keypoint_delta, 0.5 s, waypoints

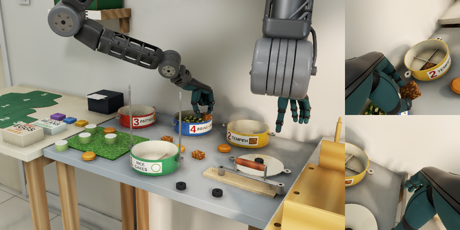R 346 392 1054, 0 100 0, 70 0 72, 96, tips 15 -12 123, 21 106 124, 4 106 125, -13 107 122. L 112 430 1265, 13 99 -3, -85 9 -53, 13, tips 15 -27 124, 15 -67 125, 7 -43 69, -10 -41 60. Base. Camera 1294, 0 33 95, 100 0 0

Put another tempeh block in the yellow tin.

R500500500 L696512488506499538471499537t500497500i501503499m500500500r500500500 B500500500
